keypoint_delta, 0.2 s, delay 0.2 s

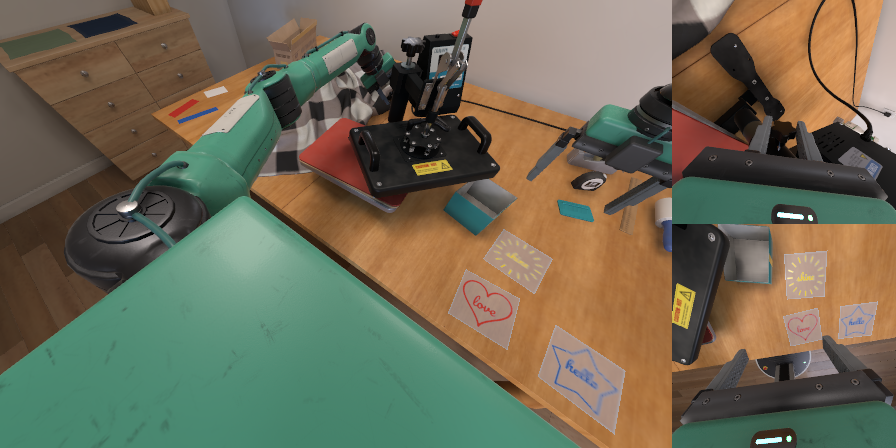R 407 294 258, 0 100 0, 78 0 -63, 110. L 199 432 816, 62 78 6, 76 -62 17, 35. Camera 631, 0 84 54, 100 0 0

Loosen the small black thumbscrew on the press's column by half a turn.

R500500500500499500500500499 L506495500502503500482511497
